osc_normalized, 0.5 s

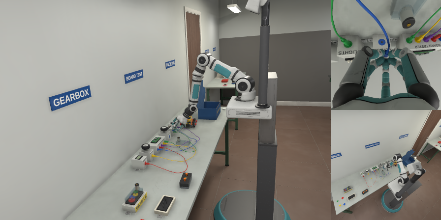R 638 -31 110, 64 18 -75, 54 59 60, 13, tips 0 -18 146, 17 -1 145, 7 11 144, -8 10 144, -11 -4 144. Base. Camera -59 1758 843, 38 -88 -28, -93 -37 -8

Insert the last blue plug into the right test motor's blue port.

[0.022, -0.026, -0.171, 0.547, 0.047, 0.028, 0.87, 0.000, 0.000, 0.000, 0.000, 0.000, 0.000, 0.000, 0.000, 0.000, 0.000, 0.000, 0.000, 0.000, 0.000, 0.000, 0.000, 0.000, 0.000]
